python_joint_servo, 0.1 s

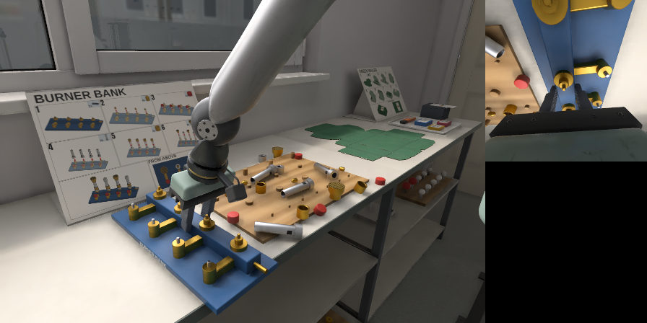R joints 16 55 -19 93 12 20 32, 552 -338 40, 12 -28 -95, 93 37 1, 34. Torso joints 543. Base. Camera 655 157 358, -35 -86 -36, -93 37 1
arm.servo_j([0.275, 0.963, -0.340, 1.625, 0.212, 0.348, 0.560])
arm.gripper.move(0.034)
torso.move(0.543)
base.move(0.000, 0.000, 0.000)

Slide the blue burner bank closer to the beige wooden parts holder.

arm.servo_j([0.274, 0.966, -0.345, 1.627, 0.216, 0.345, 0.569])
arm.gripper.move(0.023)
